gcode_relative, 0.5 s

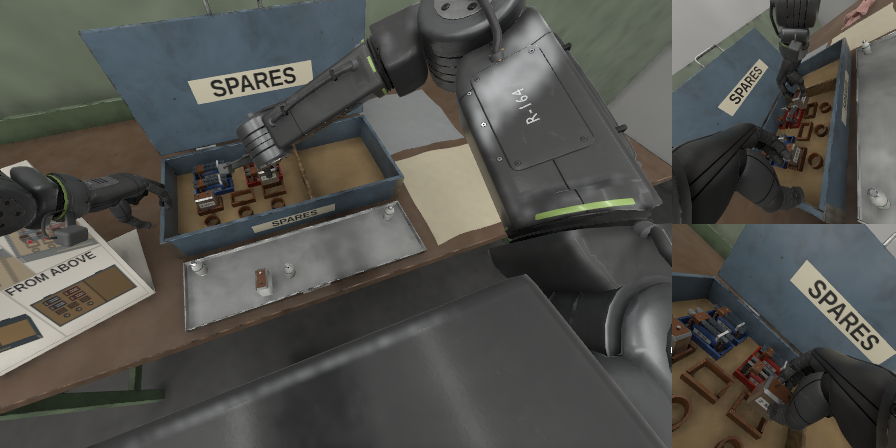R 569 -15 105, 9 0 -100, 100 -1 9, 20, tips 13 24 104, 20 56 105, 6 56 105, -9 35 48, -18 34 43. L 480 203 152, 5 -5 -100, -72 69 -7, 35, tips 13 -16 104, 20 -63 105, 5 -64 106, -8 -34 55, -18 -33 50. Base. Head -20 58. Camera 119 -22 540, 50 -18 -85, -34 -94 0

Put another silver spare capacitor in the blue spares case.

T1 G91 G1 X0.1 Y-0.1 Z-5.5 A0.1 B0.5 C0.0 S5.0
T2 G91 G1 X-40.1 Y-34.8 Z-3.8 A0.6 B0.3 C-16.4 S38.0
